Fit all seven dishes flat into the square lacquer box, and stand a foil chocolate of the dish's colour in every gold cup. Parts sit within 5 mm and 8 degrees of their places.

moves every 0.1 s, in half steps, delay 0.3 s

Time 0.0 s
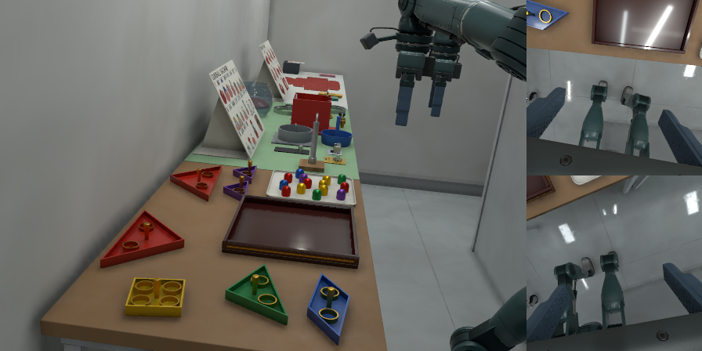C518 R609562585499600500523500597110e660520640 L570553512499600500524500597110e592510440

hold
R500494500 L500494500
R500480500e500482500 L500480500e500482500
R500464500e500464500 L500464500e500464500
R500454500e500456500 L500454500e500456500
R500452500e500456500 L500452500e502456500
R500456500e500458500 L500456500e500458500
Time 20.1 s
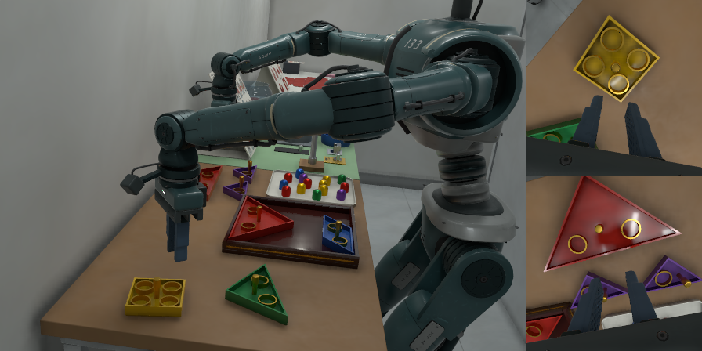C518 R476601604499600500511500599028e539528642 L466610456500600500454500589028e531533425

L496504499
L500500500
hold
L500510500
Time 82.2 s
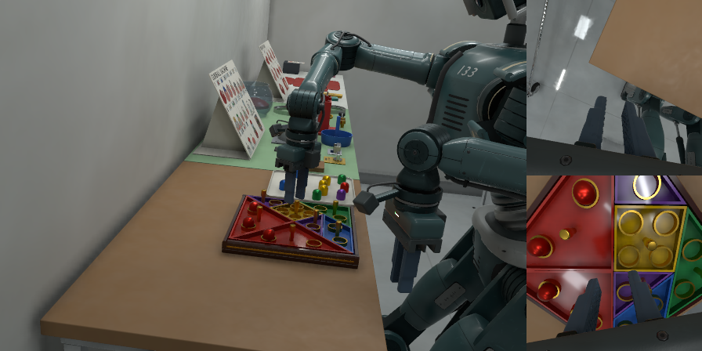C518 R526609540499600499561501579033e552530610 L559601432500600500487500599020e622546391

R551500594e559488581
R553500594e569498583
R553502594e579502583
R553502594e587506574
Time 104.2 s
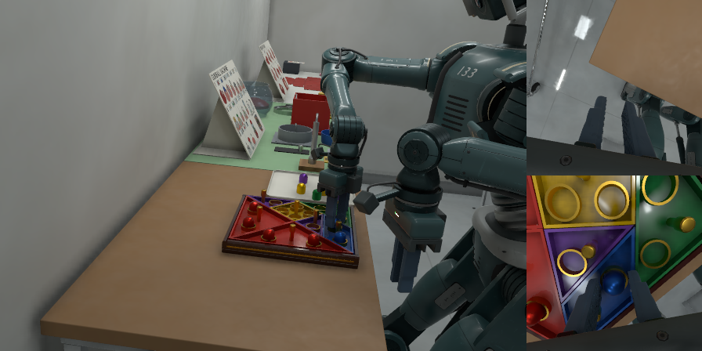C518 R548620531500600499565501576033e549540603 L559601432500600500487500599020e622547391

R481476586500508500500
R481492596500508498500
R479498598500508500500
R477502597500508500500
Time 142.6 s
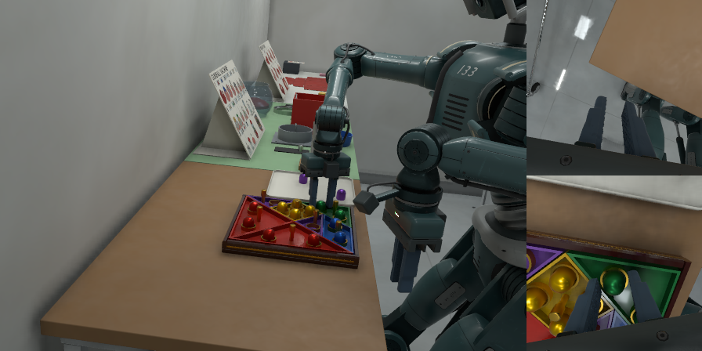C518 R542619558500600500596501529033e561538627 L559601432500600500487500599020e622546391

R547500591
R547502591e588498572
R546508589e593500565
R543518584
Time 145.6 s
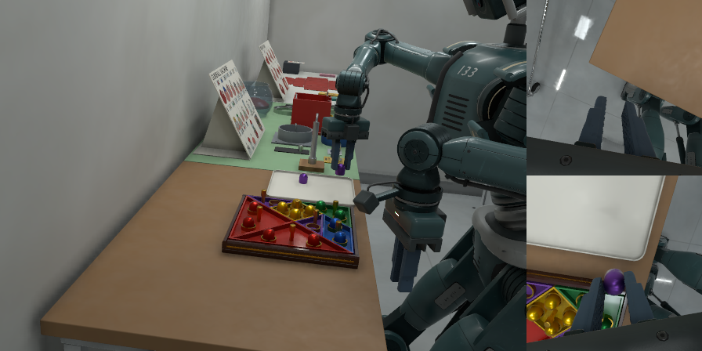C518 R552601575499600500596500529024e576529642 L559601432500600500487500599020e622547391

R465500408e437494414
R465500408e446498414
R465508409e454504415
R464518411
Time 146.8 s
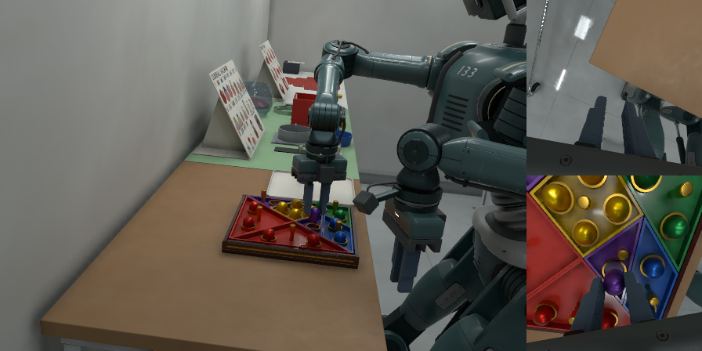C518 R535617528500600500596500529024e548538599 L559601432500600500487500599020e622547391

hold
R500506502
R500514502
R500518502
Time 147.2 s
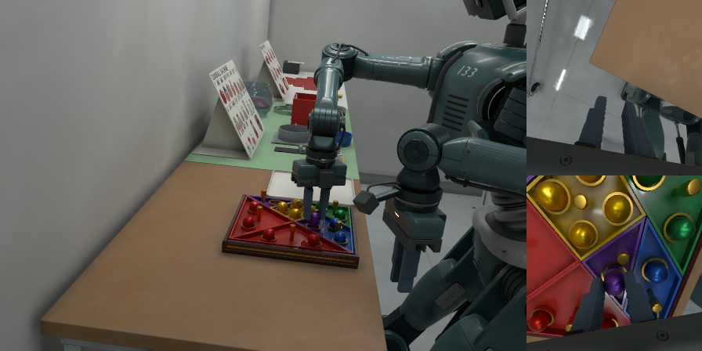C518 R535617529500600500596500529024e548538600 L559601432500600500487500599020e622547391

R500516500
R500510498
hold
hold
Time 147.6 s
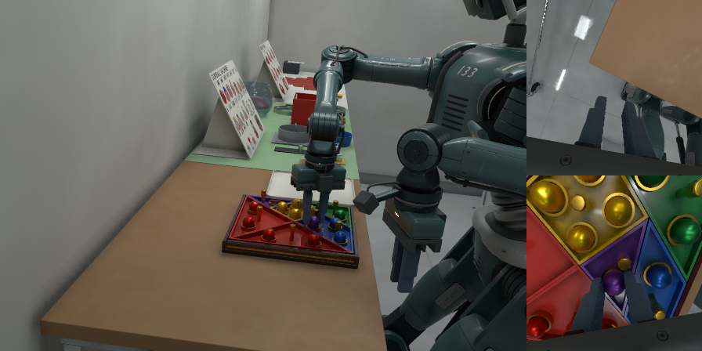C518 R535620529500600500596500529024e548540599 L559601432500600500487500599020e622547391

hold
R500500502500500500509
hold
hold
hold
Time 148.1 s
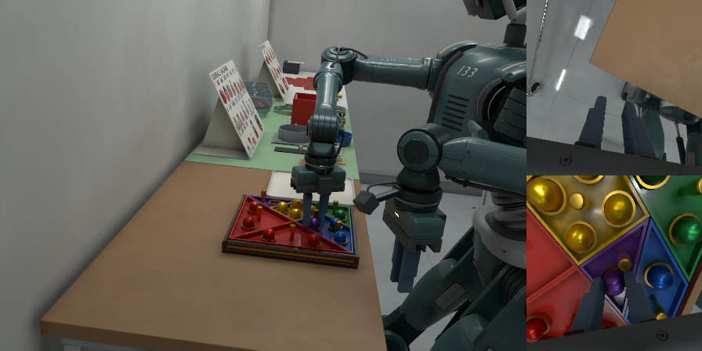C518 R535621529500600499596500529027e548540599 L559601432500600500487500599020e622547391

R500480500
R499442504
R501430527
R502450562
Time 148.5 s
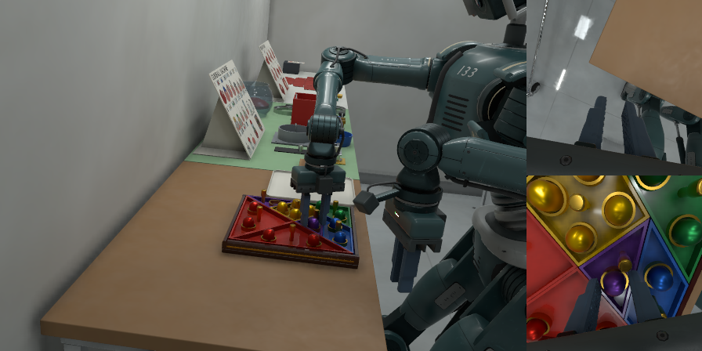C518 R535619529500600500596500529033e548539600 L559601432500600500487500599020e622547391

R501476588
R501492598
R501500600e545492584
R501502600e550490579
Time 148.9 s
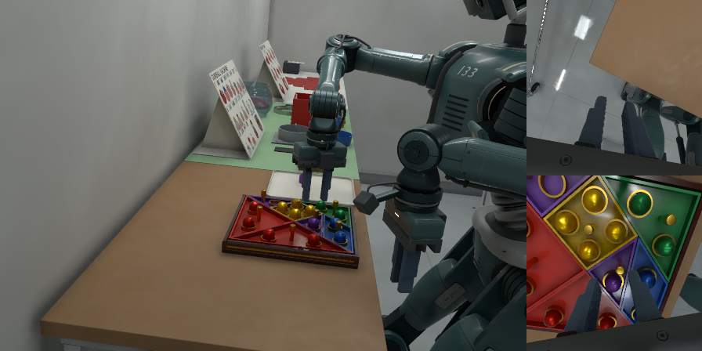C518 R535608541499600499596501529033e553533612 L559601432500600500487500599020e622547391

R501500600
R501500600
R501500600
R501500600
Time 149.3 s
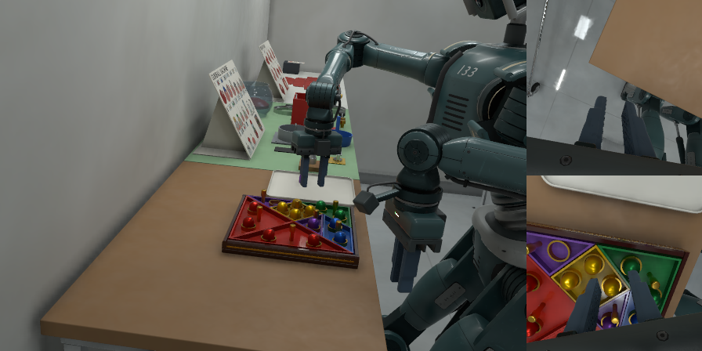C518 R535608563499600499596501529033e564531630 L559601432500600500487500599020e622547391

R501500600
R501502600
R501504600e565504541
R501506600e562504535
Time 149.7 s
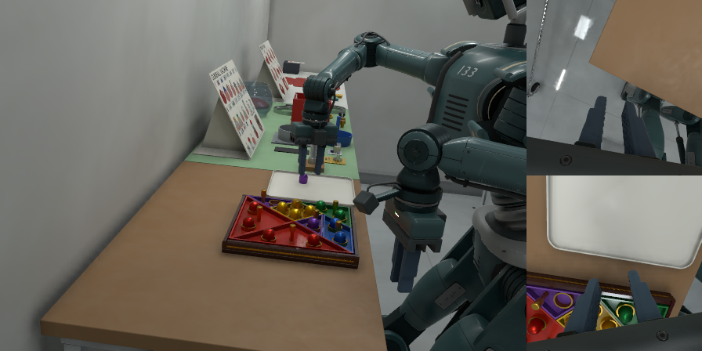C518 R535608586499600500596501529033e579533645 L559601432500600500487500599020e622547391

R499512598e556506527
R500524594
R501536576
R501546549
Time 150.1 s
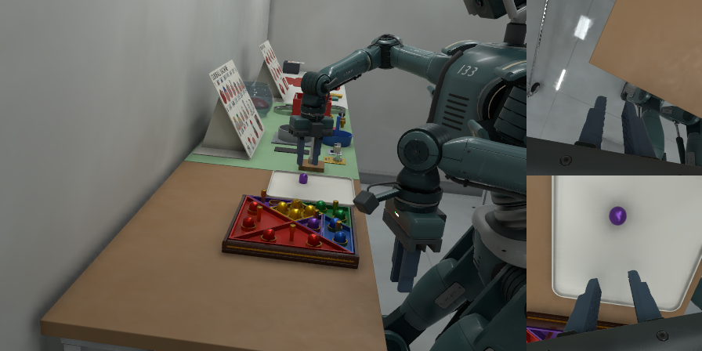C518 R535609608500600500596500529033e593534653 L559601432500600500487500599020e622547391

R499540524
R500520508
hold
R500498500
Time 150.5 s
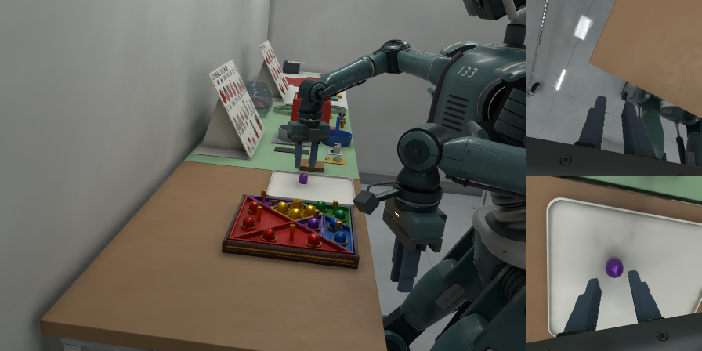C518 R535618620500600500596500529033e597537655 L559601432500600500487500599020e622547391

hold
R500506500
R500518498
R500526498500500500497
R500526500
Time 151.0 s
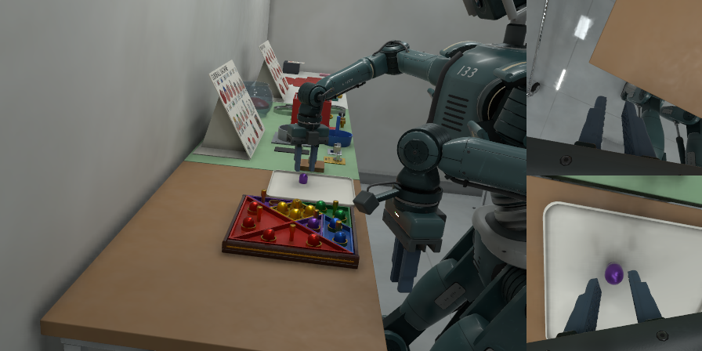C518 R535619621500600501596500529033e597538655 L559601432500600500487500599020e622547391

R500518500
R500508500500500500497
hold
R500500500500500502497
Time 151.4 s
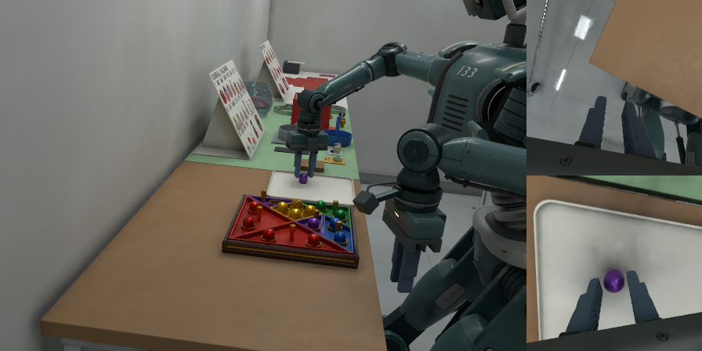C518 R535624620500600501596500529030e596539654 L559601432500600500487500599020e622547391

hold
R500500500500500500497
hold
R500478500
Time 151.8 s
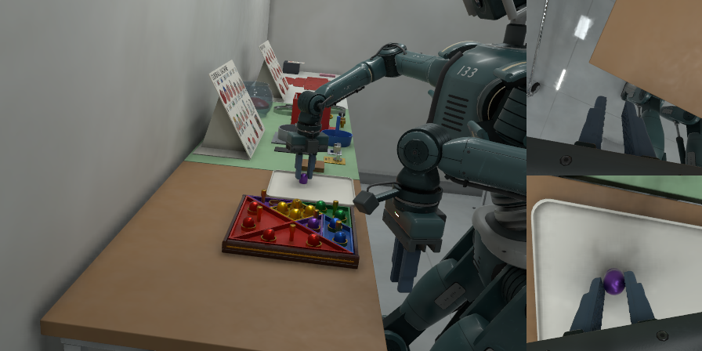C518 R535624620499600500596501529025e596539654 L559601432500600500487500599020e622547391

R498442498
R495422485500498500500
R487422463500492500500e487468493
R477440438500488500500
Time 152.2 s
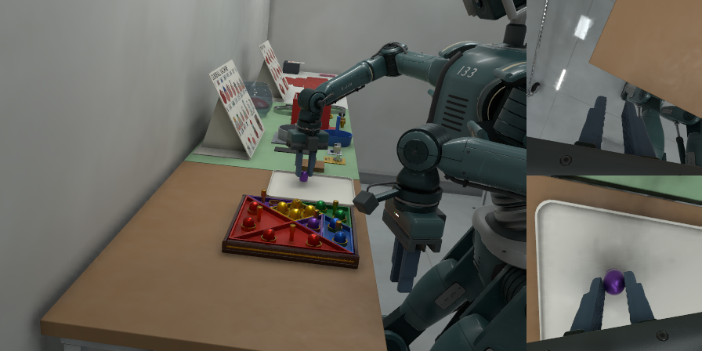C518 R535618620499600500596501529024e598538655 L559601432500600500487500599020e622547391

R471464421500486500500
R466484412500484500500
R465494408500484500500
R465500408500484500500
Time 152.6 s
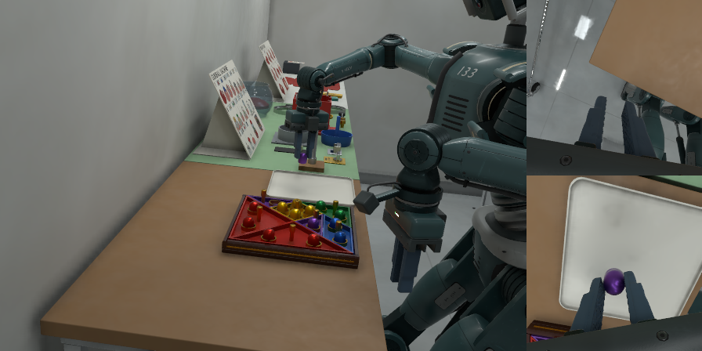C518 R531605608499600500593501537024e590532651 L559601432500600500487500599020e622547391

R467502408500484500500
R467504408498484500500e429494437
R467508408498482500500
R466518412500482500500
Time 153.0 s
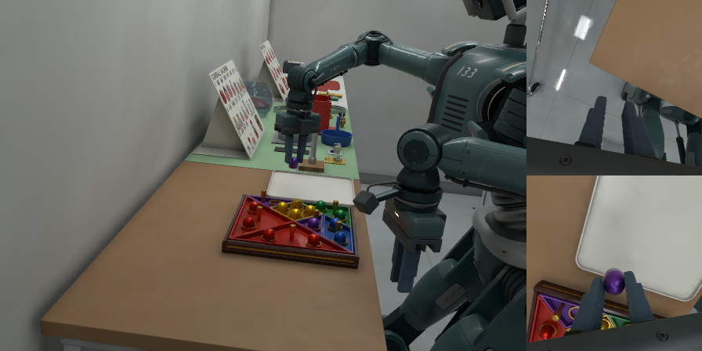C518 R523605587499600501588501548024e574531641 L559601432500600500487500599020e622547391

R467532418500486502500
R476544436500488502500
R487550463
R493542484
